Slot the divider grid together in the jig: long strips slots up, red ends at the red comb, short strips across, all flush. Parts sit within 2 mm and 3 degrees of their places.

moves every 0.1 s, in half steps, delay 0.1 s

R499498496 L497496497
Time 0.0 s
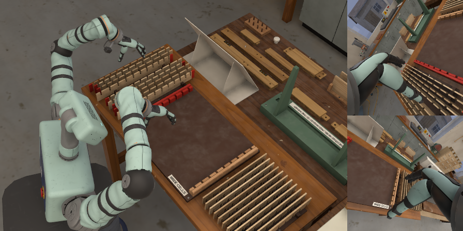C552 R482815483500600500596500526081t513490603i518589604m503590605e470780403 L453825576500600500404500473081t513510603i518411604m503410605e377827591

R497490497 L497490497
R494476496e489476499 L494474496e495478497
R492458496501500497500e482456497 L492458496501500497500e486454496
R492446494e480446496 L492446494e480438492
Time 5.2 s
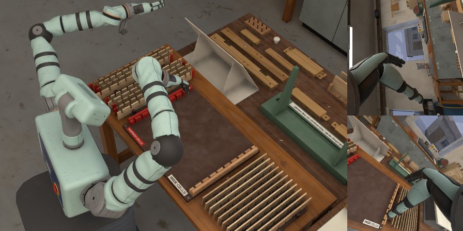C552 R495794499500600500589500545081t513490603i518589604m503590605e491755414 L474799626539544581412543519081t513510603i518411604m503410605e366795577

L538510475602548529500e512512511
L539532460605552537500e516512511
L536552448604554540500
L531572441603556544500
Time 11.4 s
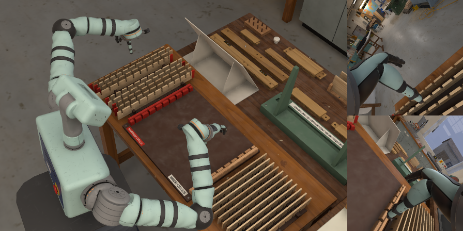C552 R534855494510599505573489568081t513490603i518589604m503590605e517849410 L440859631500600500561500420081t513510603i518411604m503410605e388794583

R496514476494512513500e495510497
R498506486
hold
hold
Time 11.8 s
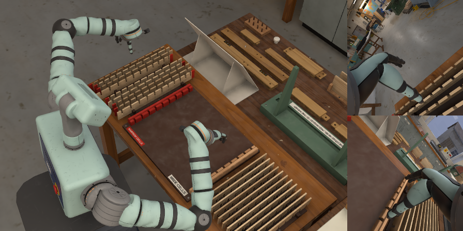C552 R533859489500600500579500561081t513490603i518589604m503590605e516851409 L440859631500600500561500420081t513510603i518411604m503410605e388793583

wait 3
R498494494
hold
hold
R499498496m500499500 Lm500501500
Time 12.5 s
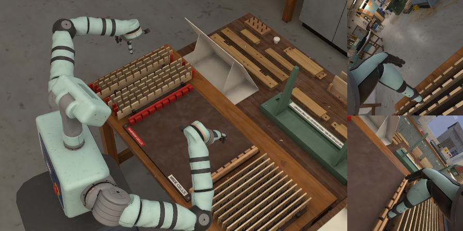C552 R533859489500600500579500561081t513490603i518589604m503590605e516851409 L440859631500600500561500420081t513510603i518411604m503410605e388794583

R499500496t500506501i500494501m500494500 L499498496t500494501i500506501m500506500
R499502496t500511501i500489501m500488500 L499502496t500489501i500511501m500512500
R497504497t500512501i500488501m500488500 L499506496t500488501i500512501m500512500
R497502497t500512500i500489500m500488500 L499510496t500488500i500511500m500512500
Rt500511500i500489500m500488500 L499514496t500489500i500511500m500512500
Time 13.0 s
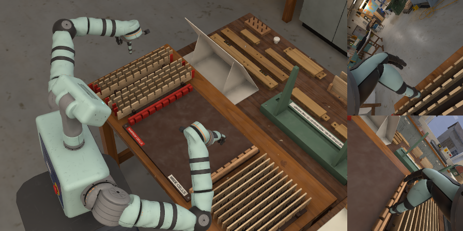C552 R533860489500600500579500561067t513499605i518578606m503579605e516852409 L440861631500600500561500420067t513501605i518422606m503421605e388794583

R499498498t500512500i500489500m500488500 L499516498t500488500i500510500m500512500
Rt500512500i500489500m500488500 L497514499t500488500i500511500m500512500
Rt500511500i500488500m500488500 L499514496t500489500i500512500m500512500
Rt500510500i500494500m500495500 L499514496t500490500i500513500m500512500
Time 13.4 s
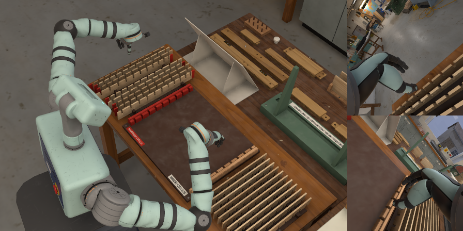C552 R533860489500600500579500561043t513511605i518567606m504566605e516852409 L440864631500600500560500420043t513489605i518433606m504434605e389795583

Rt500503500i500494500m500495500 L499516496t500490500i500506500m500505500
Rt500504500 L499514496t500496500i500506500m500505500
Rt500507498i500493498m500496499 L499514496t500496500
Rt500502500i500499500m500499500 L499514496t500497499i500505499m500502499
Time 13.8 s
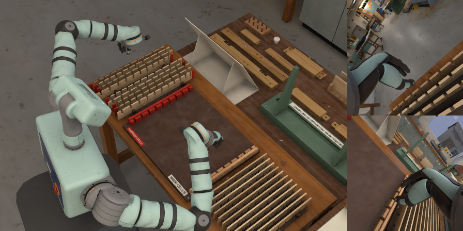C552 R533860489500600500579500561023t513521605i518556606m504557605e516852409 L439869631500600500561500420018t513476605i518446606m504446605e390796584

Ri500501500 L499514496t501488496i500509497m500505498
L497514497t500498500i500499500m500501500
L499514498i500497501
L499514498m500498501
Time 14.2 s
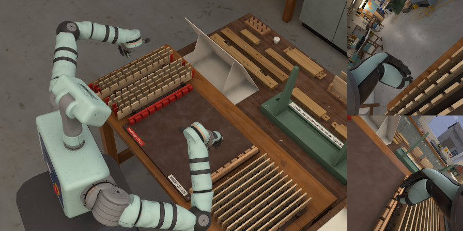C552 R533860489500600500579500561020t513523605i518555605m504556605e516852409 L439873630500600500561500420005t513469603i518453604m504450604e391798584

L499516496
L499516496t500501500
L499514496
L499514496
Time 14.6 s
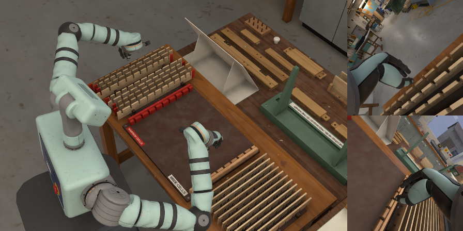C552 R533860489500600500579500561020t513523605i518555605m504556605e516852409 L439877630500600500560500420011t513472605i518449606m504448605e392799585

L499514496
L499514496
L499512498
L499506498
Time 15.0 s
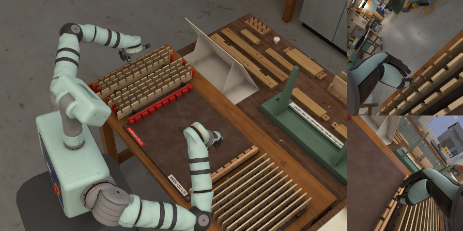C552 R533860489500600500579500561020t513523605i518555605m504556605e516852409 L439882630500600500561500420012t513473604i518449606m504448605e393801585

L497502499
L497500497
hold
hold
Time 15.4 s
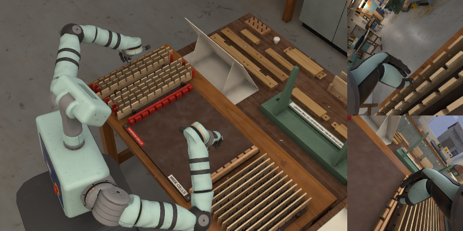C552 R533860489500600500579500561020t513523605i518555605m504556605e516852409 L439883630500600500561500420012t513473604i518449606m504448605e394802585

L499496498
L501498497
L503510497
L506522498502502499500
L504524499
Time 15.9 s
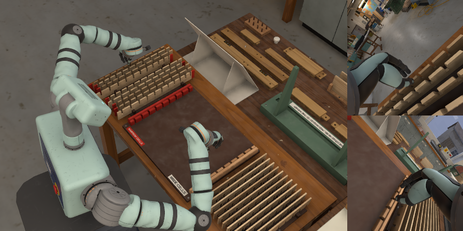C552 R533860489500600500579500561020t513523605i518555605m504556605e516852409 L440884630500600500561500420012t513473604i518449606m504448605e395802585

L501522497t500497500i500504500m500503500
L499514496t500495500i500506500m500505500
L499504496t500495500i500506500m500505500
Lt500495500i500507500m500505500
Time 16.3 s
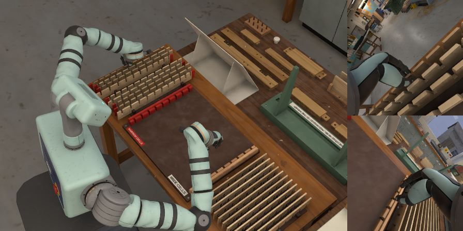C552 R533860489500600500579500561020t513523605i518555605m504556605e516852409 L440890630500600500560500420007t513471604i518452606m504451605e397805586

Lt500501500i500502499m500505500
Lt500497499i500504499m500501499
L499498498t501492497i499505498m500501499
Lt501487495i499507497m500501498
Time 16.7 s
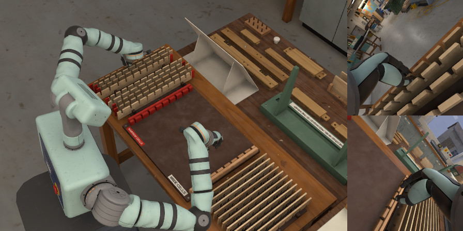C552 R533860489500600500579500561020t513523605i518555605m504556605e516852409 L440890630500600500560500420004t513471605i518455606m503455606e397805586

L499494498t501487496i499508497m500503499
L499482496m500503498
L499466496
L499446496t501489496
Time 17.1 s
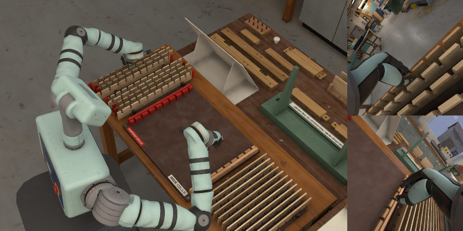C552 R533860489500600500579500561020t513523605i518555605m504556605e516852409 L440889630500600500560500420002t513468604i518455606m503454605e396804586

L499430496
L499422498
L499424498
L499442496
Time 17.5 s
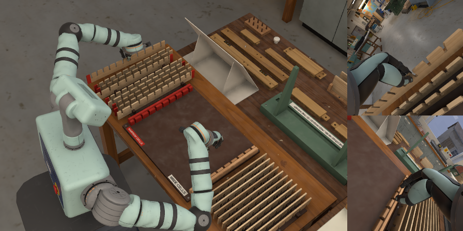C552 R533860489500600500579500561020t513523605i518555605m504556605e516852409 L440878630501600501560500420002t512468604i518455606m503454605e392799584

L499460496
L499478498
L499490498
hold
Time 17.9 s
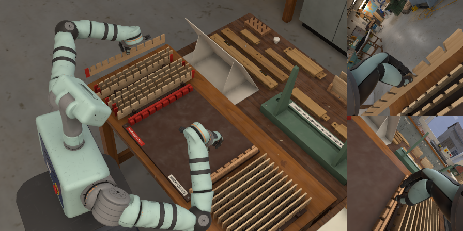C552 R533860489500600500579500561020t513523605i518555605m504556605e516852409 L440867630500600500560500420002t512468604i518455606m503454605e389796584

hold
hold
hold
L498494494
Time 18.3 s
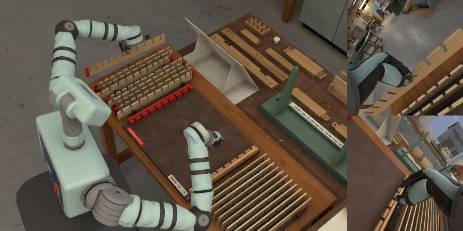C552 R533860489500600500579500561020t513523605i518555605m504556605e516852409 L440867630500600500560500420002t512468604i518455606m503454605e389796584

L498492494
hold
hold
R499496496501502502500 L509494482500506500500
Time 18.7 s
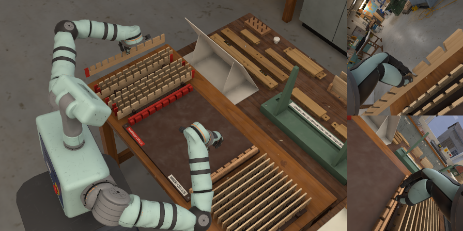C552 R533860489500600500579500561020t513523605i518555605m504556605e516852409 L440867630500600500560500420002t512468604i518455606m503454605e389796583

R498496494 L524492465500514500500
R500496494502502499500 L541490444502522499500e516488497
L554490427501530497500
L560488419499534498500
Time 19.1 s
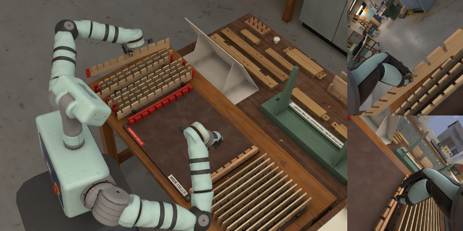C552 R533860489500600500580500560020t513523605i518555605m504556605e516852408 L445866623500600501552501414002t512468604i518455606m503454605e390795583

L561488417500536500500
L563490416502536499500
L563490416499536498500
L563490416499536498500
